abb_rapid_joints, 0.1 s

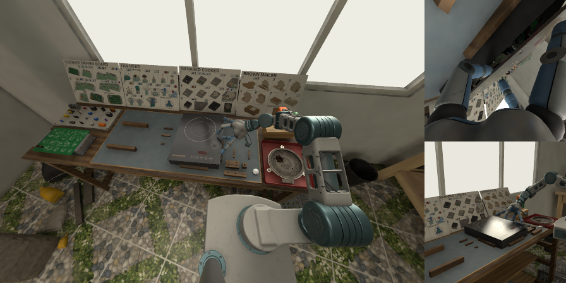R joints 86 -90 61 76 -59 18 -49, 524 141 99, 5 82 -57, 5 56 82, 26, tips 0 -23 157, 124 0 138, 0 23 157, -124 0 138. Torso joints 579. Base. Head 3 55. Camera 12 167 760, 57 3 -82, 5 -100 0
MoveAbsJ [86.1,-89.6,61.0,76.1,-59.3,18.0,-49.3], vmax, fine, tool0;
g_MoveTo 26.4;
Set_thumb [0.0,-22.7,157.2];
Set_index [124.4,0.0,137.7];
Set_middle [0.0,22.8,157.4];
Set_ring [-124.3,0.0,137.7];
Set_torso [578.6];
Set_base [0.0,0.0,0.0];
Set_head [3.1,55.1];

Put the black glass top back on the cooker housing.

MoveAbsJ [86.2,-89.4,61.4,76.1,-59.4,18.0,-49.8], vmax, fine, tool0;
g_MoveTo 21.1;
Set_thumb [0.0,-17.7,155.2];
Set_index [123.7,0.0,138.0];
Set_ring [-123.8,0.0,137.8];
Set_head [3.0,55.0];
